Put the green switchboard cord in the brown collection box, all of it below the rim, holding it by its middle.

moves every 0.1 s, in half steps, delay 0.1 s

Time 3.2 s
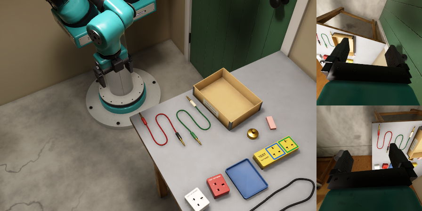C553 R457701430501600500582499557094 L553682528500600499582500558094

hold
R508506502
R522512505498502500500
R542524508496502498500
R562538510494504496500
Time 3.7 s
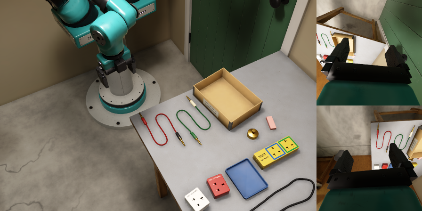C553 R460703430501600499582500557094 L553682528500600499582500558094

R574548513494504496500
R581550515494504496500
R583550515492504496500
R584552513492504496500
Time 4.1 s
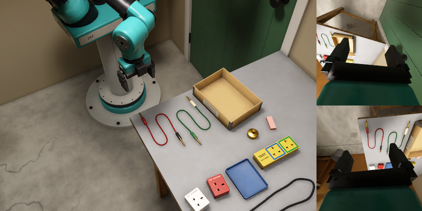C553 R477713433504600495584500554094 L553682528500600499582500558094

R588554513494506496500
R586554511494506496500
R584554509492504496500
R584556505494502496500
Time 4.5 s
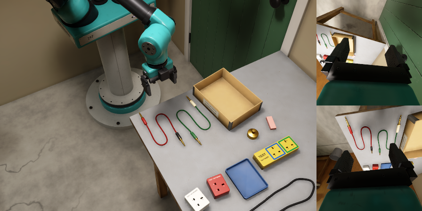C553 R495725436506599490586500551094 L553682528500600499582500558094

R580554505494502496500
R574552503494504496500
R560544500
R542530500
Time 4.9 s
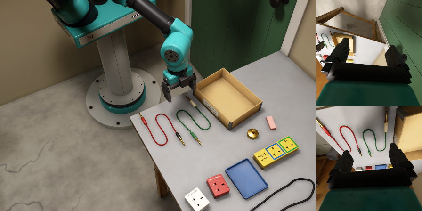C553 R513737437508599486587500549094 L553682528500600499582500558094

R524518499498500500500
hold
hold
hold
R500502498500500498460
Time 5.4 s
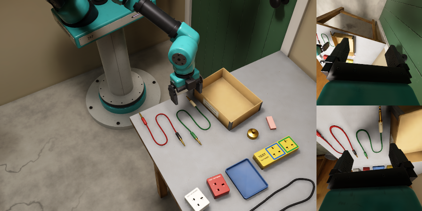C553 R517740437508599485587500549094 L553682528500600499582500558094

R506510490500500498460
R511520480500500500460
R517534471500500500460
R522544461500500500462
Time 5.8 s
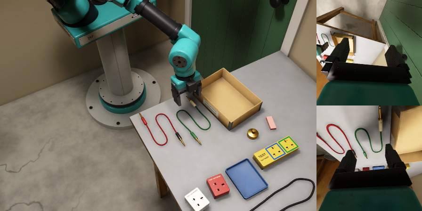C553 R518742435509598485587500549072 L553682528500600499582500558094

R524548459
R522546461
R517548467
R513544476
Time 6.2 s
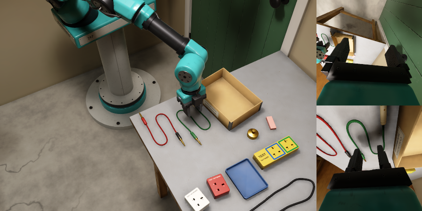C553 R523752426509599485587500549036 L553682528500600499582500558094

R508540488
R502530496
R500522498
R500516500
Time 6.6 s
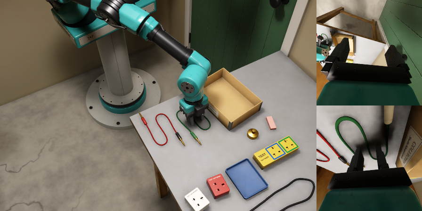C553 R525760423509598485587500549034 L553682528500600499582500558094

R500510500
hold
hold
R500504500500500500466
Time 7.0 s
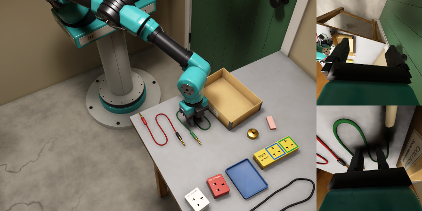C553 R525762423509598485587500549034 L553682528500600499582500558094

hold
hold
hold
hold
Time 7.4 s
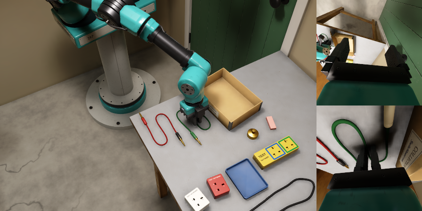C553 R525762423509598485587499549007 L553682528500600499582500558094

R496504498 L500500500
hold
L500500500
R498492498
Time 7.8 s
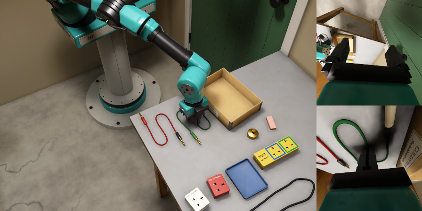C553 R525762423509598485587499549004 L553682528500600499582500558094

R498474498
R500442500498500498500
R502414502498500496500 L500500500
R500396500498500494500
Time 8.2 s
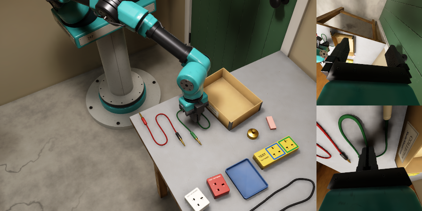C553 R525754423510598484587499549004 L553682528500600499582500558094

R500394500498498494500
R500392500498498496500
R500394500498500496500
R500396502498500494500
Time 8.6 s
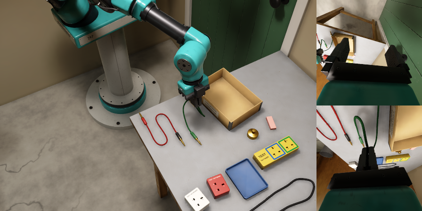C553 R525731423514598483587496549004 L553682528500600499582500558094

R502392502498500494500
R500408500498500496500
R500424500
R500444500498500498500
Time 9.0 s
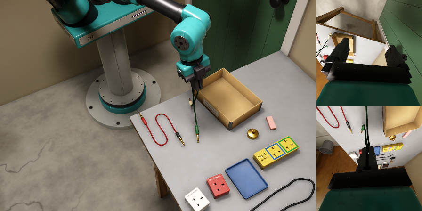C553 R525709423518597481587494550004 L553682528500600499582500558094

R500458500
R500464498500500498500
R500470500500500498500
R500476500
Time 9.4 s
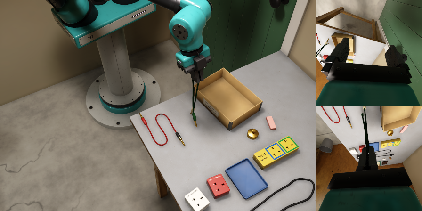C553 R525700423519596481587493550004 L553682528500600499582500558094

hold
hold
hold
hold
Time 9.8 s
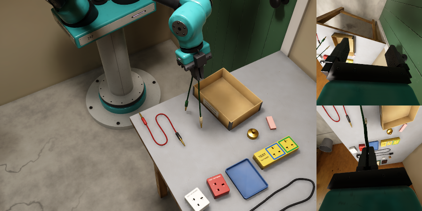C553 R525698423519596480586493550004 L553682528500600499582500558094

hold
hold
R500486500498500498500
R500472500496500496500
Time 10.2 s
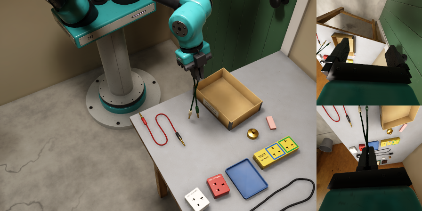C553 R525697423519596480586493550004 L553682528500600499582500558094

R502456502496500496500
R504444506
R510436510498500496500
R515440515498500496500
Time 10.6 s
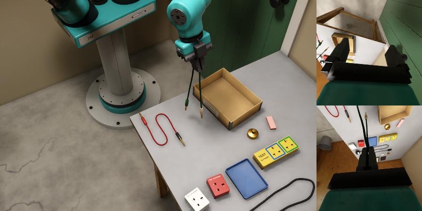C553 R525687424522595478586492550004 L553682528500600499582500558094

R521450521496500496500
R527466525496500494500
R531478529496500492500
R537494533498500492500
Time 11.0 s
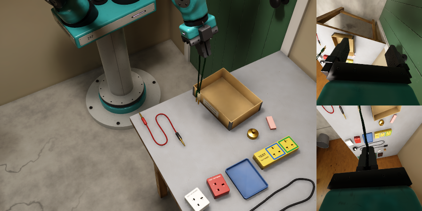C553 R531677429527593476586489550004 L553682527500600499582500558094

R542498542496498492500
R546500546496498490500
R546496548496500490500
R546504546496500490500
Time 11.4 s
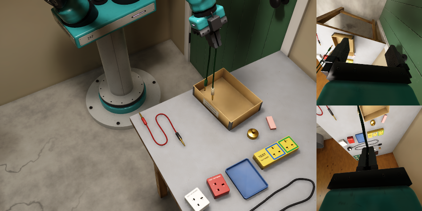C553 R540677438532591474585484551004 L553682528500600499582500558094

R542518540496500490500
R539538536496498492500
R535568527496498492500
R533588517494500490500
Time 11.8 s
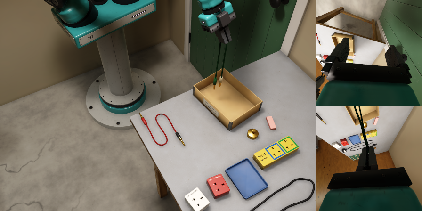C553 R549683446538588471583481552004 L553682528500600499582500558094

R538590490494500490500
R547578468494500492500
R544562458496500494500
R534538459
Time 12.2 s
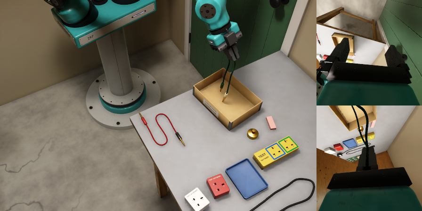C553 R558701443544584468582477553004 L553682528500600499582500558094

R530532459498500498500
R523550471502500502500
R508578490506500508500
R494598510511500516500
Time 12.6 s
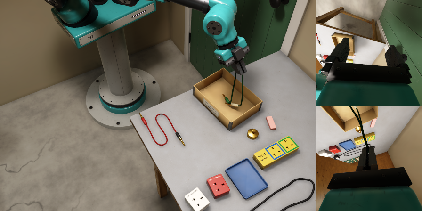C553 R563711436543585469582477553004 L553682528500600499582500558094

R483604525513500521500
R479606533515500521500
R475598535515500521500
R475604535517500523500
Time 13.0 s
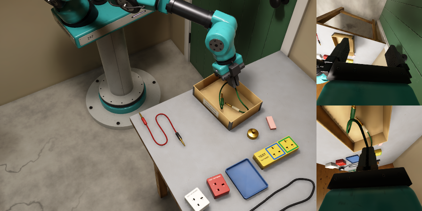C553 R560733441531593478585484551004 L553682528500600499582500558094

R477594533515500521500
R481584529513500517500
R485560521510500512500
R489538514506500508500
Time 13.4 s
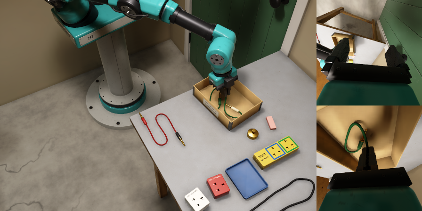C553 R555753448517598488586491549004 L553682528500600499582500558094

R496516506502500504500
hold
hold
R500498502500500500520
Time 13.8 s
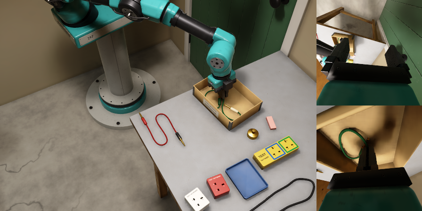C553 R554756449514598489587493549004 L553682528500600499582500558094

hold
R502500500
hold
R500498500500500500504
